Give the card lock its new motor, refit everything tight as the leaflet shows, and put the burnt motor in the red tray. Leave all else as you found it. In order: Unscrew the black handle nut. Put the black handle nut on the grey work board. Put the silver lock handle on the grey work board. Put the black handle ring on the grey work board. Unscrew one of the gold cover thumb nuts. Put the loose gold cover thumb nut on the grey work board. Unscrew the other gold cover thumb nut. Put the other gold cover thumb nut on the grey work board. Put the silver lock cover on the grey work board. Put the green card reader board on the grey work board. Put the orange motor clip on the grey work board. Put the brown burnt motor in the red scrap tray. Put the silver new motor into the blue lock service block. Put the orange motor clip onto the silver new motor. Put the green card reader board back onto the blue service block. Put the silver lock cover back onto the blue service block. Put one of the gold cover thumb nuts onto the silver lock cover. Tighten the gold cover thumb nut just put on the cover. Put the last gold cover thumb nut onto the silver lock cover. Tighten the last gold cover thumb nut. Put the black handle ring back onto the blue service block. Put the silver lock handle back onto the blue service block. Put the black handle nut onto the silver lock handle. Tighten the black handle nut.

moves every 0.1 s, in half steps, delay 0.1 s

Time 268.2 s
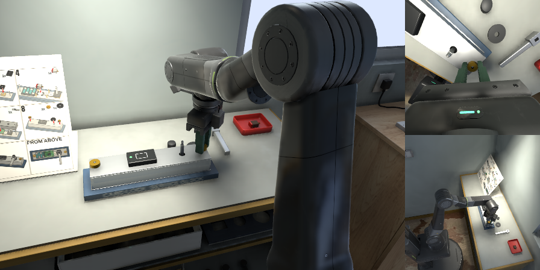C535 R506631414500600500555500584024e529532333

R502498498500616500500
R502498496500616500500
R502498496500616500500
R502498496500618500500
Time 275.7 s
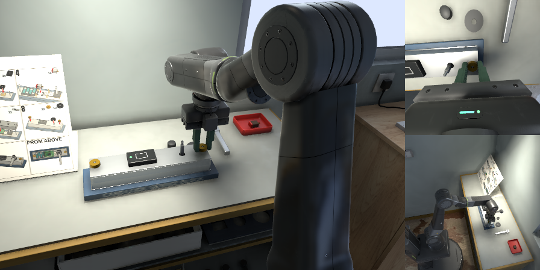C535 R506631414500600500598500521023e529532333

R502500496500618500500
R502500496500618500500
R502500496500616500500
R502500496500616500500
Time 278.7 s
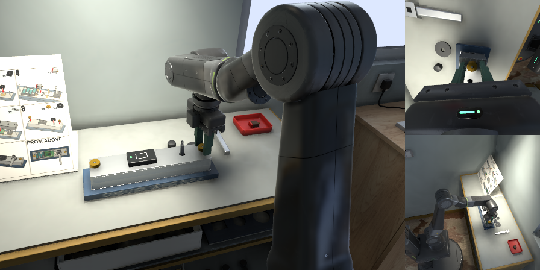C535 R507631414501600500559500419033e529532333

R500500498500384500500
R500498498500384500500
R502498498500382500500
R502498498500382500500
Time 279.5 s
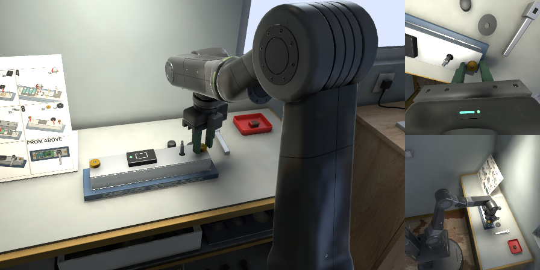C535 R507631414500600500567500575033e529532333

R500498498500384500500
R500498498502384500500
R502498498502384500500
R502498498500384500500
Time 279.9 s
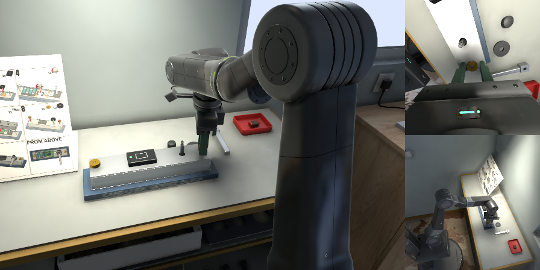C535 R507631414499600500484500599033e529532333

R500498498500384500500
R500500498500384500500
R500500498502384500500
R500498498502382500500
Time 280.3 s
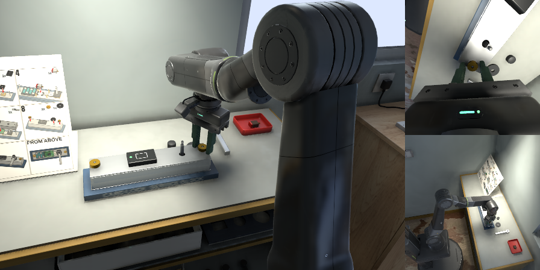C535 R507631414500600500408500540033e529532333

R500498496500390500500
R502498498500434500500
R502498498500478500500
hold
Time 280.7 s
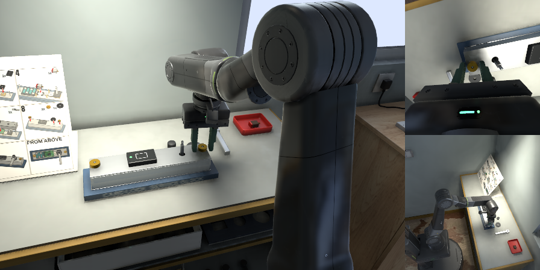C535 R507631414500600500402500479033e529532333

hold
R500500498500500500467
hold
hold
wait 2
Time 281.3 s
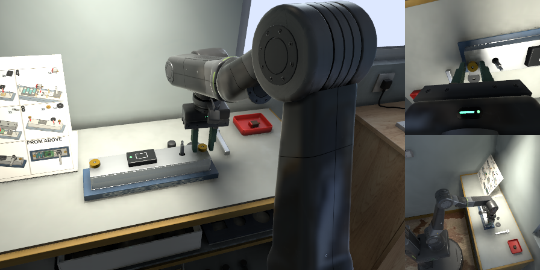C535 R507631414500600499403500477032e529532333

hold
R502498500500508500500
R502498500500550500500
R502498500502594500500
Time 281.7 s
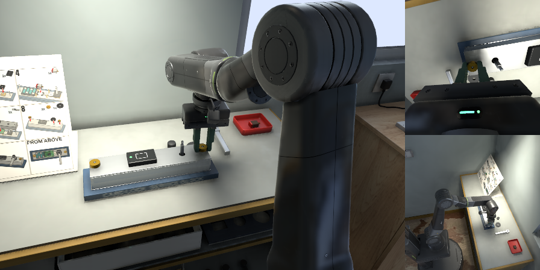C535 R507631413500600499401500485022e529532333

R502498500502614500500
R502498500500618500500
R502498498500618500500
R502498498500618500500
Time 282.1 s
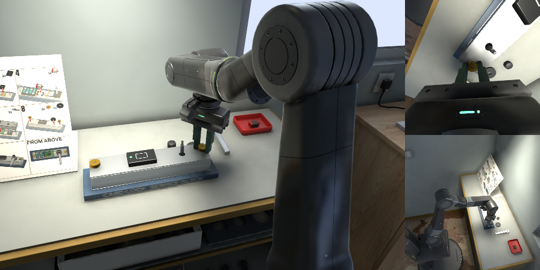C535 R506631414499600500417500555022e529532333

R502498498500618500500
R502498498500618500500
R502498498500616500500
R502498498500616500500
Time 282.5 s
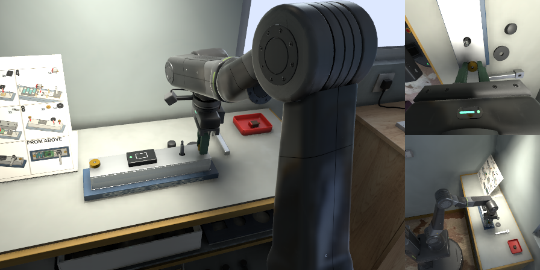C535 R506631414500600500502500600022e529532333

R502498498500616500500
R502498498500616500500
R502498498500618500500
R502498496500618500500
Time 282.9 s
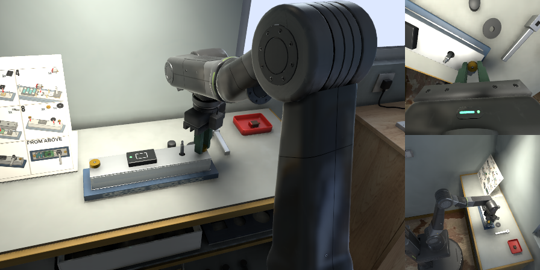C535 R506631414500600501571500570022e529532333

R502498496500616500500
R502498496500616500500
R502498496500616500500
R502498496500616500500
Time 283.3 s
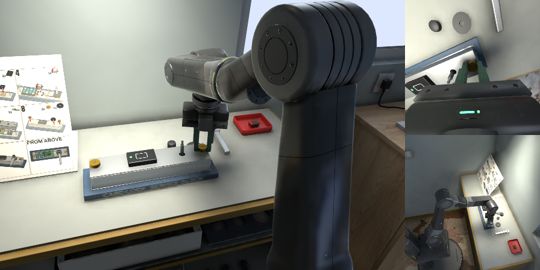C535 R507631414500600500599500488022e529532333

R502498496500616500500
R500498496500618500500
R500498496500618500500
R500498498500616502500
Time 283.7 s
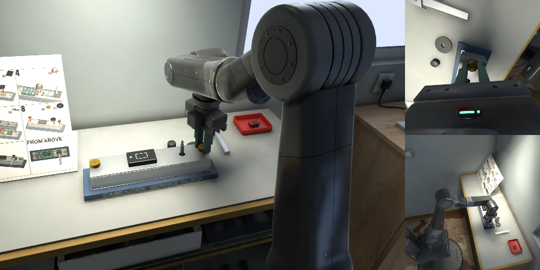C535 R507631414501600500553500415022e529532333

R500498498500616502500
R500498498500616500500
R500498498500616500500
R500498498500608500500
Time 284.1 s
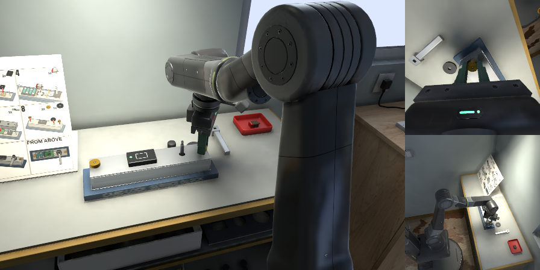C535 R507631414500600500467500405022e529532333

R500498498500568500500
R500498498500524500500
hold
hold
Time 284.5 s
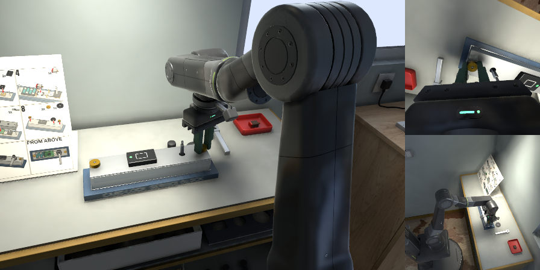C535 R507632414500600500424500435022e529532333

R500498498500500500511
hold
hold
hold
hold
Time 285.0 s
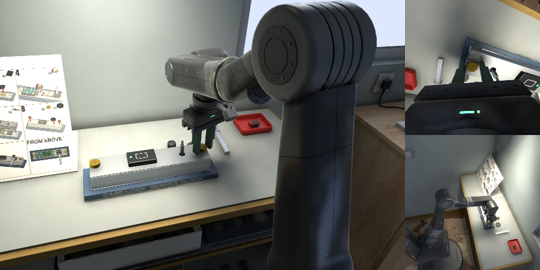C535 R507631414500600500424500435033e529532333

hold
R502498498500492500500
R502498498500450500500
R502498498500406500500
R500500498500388500500
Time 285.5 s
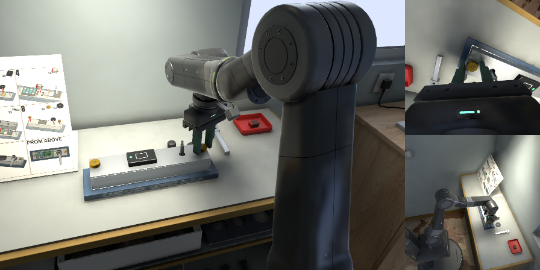C535 R507631414500600499436500423033e529532333

R500500498500384500500
R500498498500382500500
R502498498500384500500
R502498498500384500500
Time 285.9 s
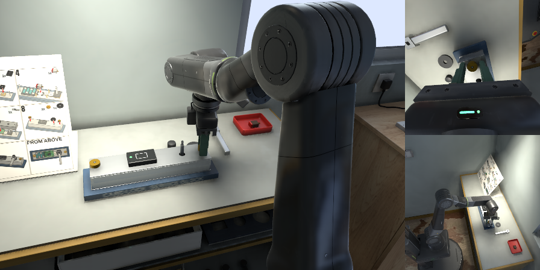C535 R507631414501600500529500404033e529532333

R500498498500384500500
R500498498500384500500
R502500500500384500500
R502500500500384500500
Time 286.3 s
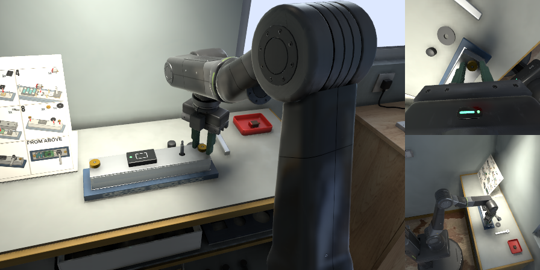C535 R507631413501600500588500452033e529532333

R500498498500384500500
R500498498500382500500
R500498498500382500500
R500498498500384500500
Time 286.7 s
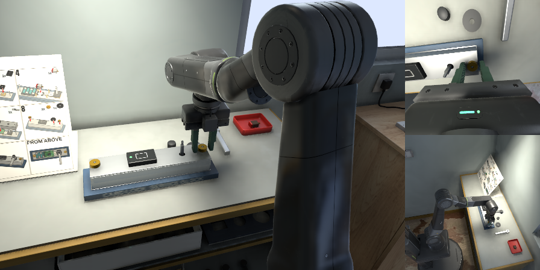C535 R507631414500600500592500539033e529532333

R500498498500384500500
R502498498500384500500
R502500498500384500500
R500500498500384500500
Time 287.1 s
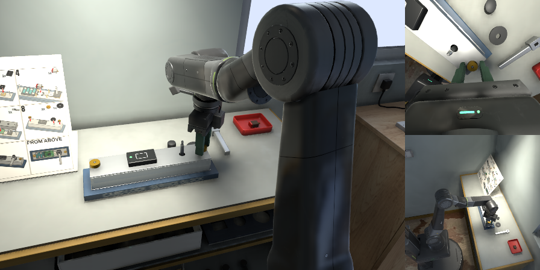C535 R507631414500600500528500596033e529532333

R500498498502384500500
R500498498502384500500
R500498498500384500500
R500498498500384500500
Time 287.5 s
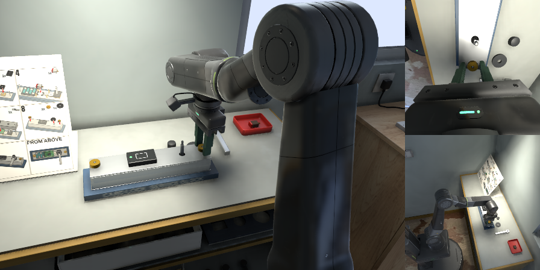C535 R507631414499600500443499582033e529532333

R502498498500384500500
R502498498500384500500
R500500498500392500500
R500500498502432500500
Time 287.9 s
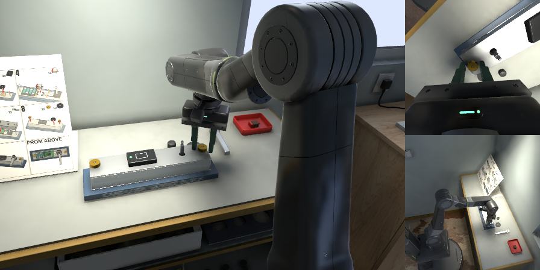C535 R507631414500600499400500508033e529532333

R500498498502476500500
hold
hold
R502500498500500500467
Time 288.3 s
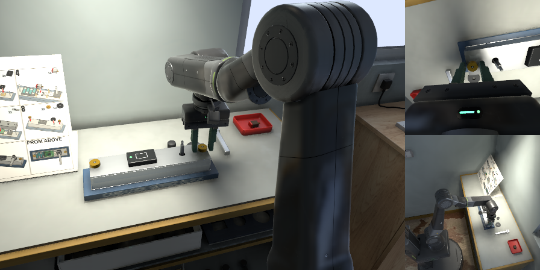C535 R507631414500600500403500477033e529532333

hold
hold
R500498498
hold
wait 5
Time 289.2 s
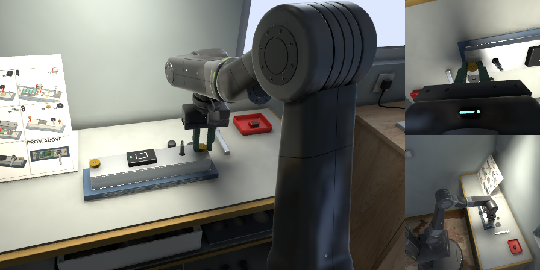C535 R507631414500600500403500477024e529532333

R502498498500508500500
R502498498500544500500
R502498498500582500500
R502498498500598500500
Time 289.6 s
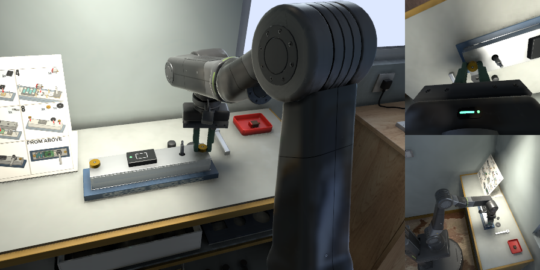C535 R507631414500600500400500500024e529532333

R502498498500602500500
R502498498500602500500
R502498498500602500500
R502498498500602500500
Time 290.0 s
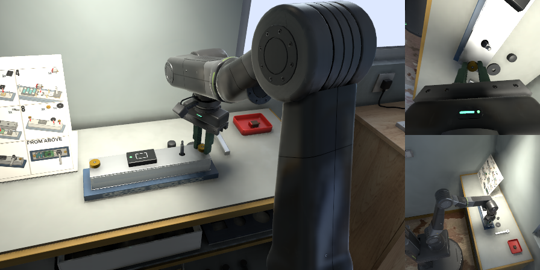C535 R506632414500600500429500570024e529532333

R502498498500602500500
R502498498500602500500
R502498498500598500500
R502498498500584500500
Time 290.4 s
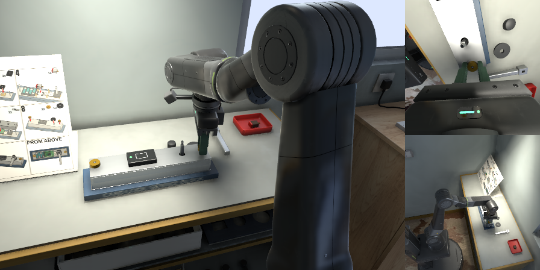C535 R506632414500600500499500600024e529532333

R502498498500568500500
R502498498500562500500
R502498498502560500500
R502498498500560500500
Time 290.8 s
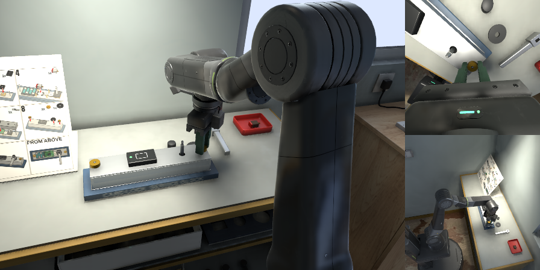C535 R507632414500600500554500584024e529532333

R500498498500556500500
R500498500500542500500
R502498498500528500500
R502498498500522500500
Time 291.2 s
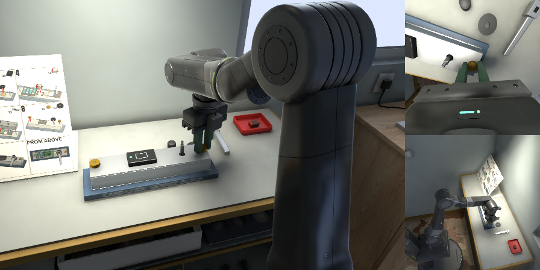C535 R507632414500600500577500564022e529532333

R502498498500522500500
R502498498502522500500
R502498498502522500500
R502498498500522500500
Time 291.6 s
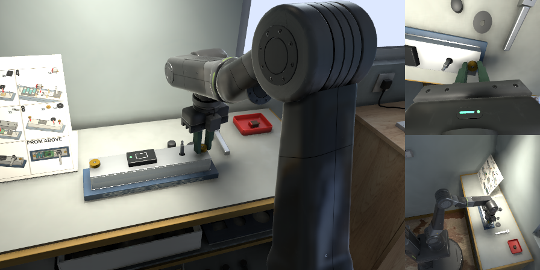C535 R507632414500600500585500552022e529532333

R502498498500522500500
R502498498500522500500
R502498498500494500500
hold
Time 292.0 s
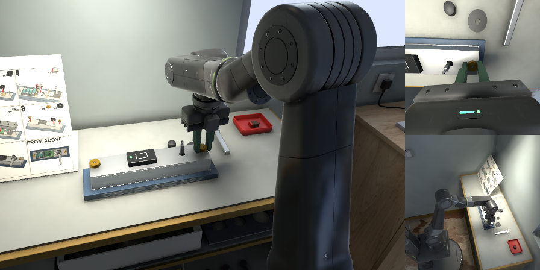C535 R507632414500600500591500542022e529532333

hold
hold
hold
R502498498500498500536
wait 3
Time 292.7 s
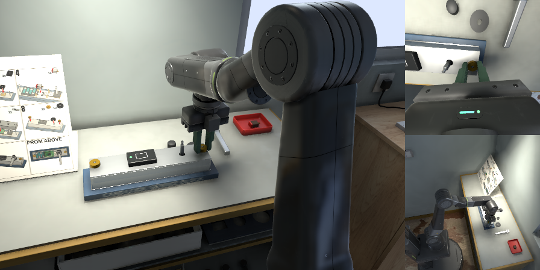C535 R507632414500600500589500546022e529532333

R500498498500498500500
hold
R500494504500500500500
R496482518500504500500
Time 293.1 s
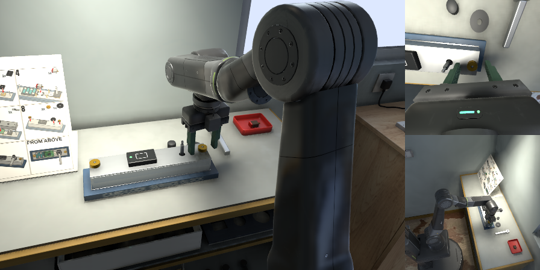C535 R507631414500600500588500547058e529532333

R492482541500510500500
R485494573500516500500
R481514587500518500500
R484538577500518500500
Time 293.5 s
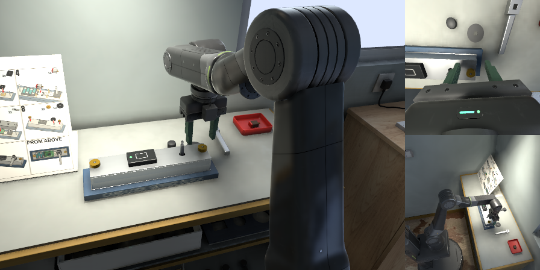C535 R505629423500600500592500540058e526536340

R491544553502512500500
R496536524502506500500
R499522506
hold
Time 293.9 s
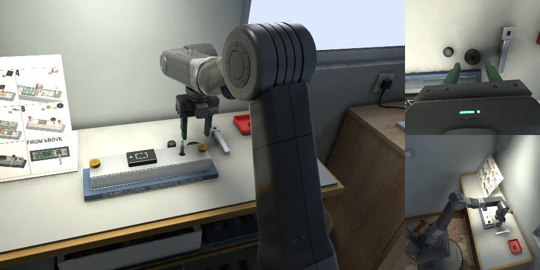C535 R502637436500600500595500531058e522544352

hold
hold
R500510498
R500524498
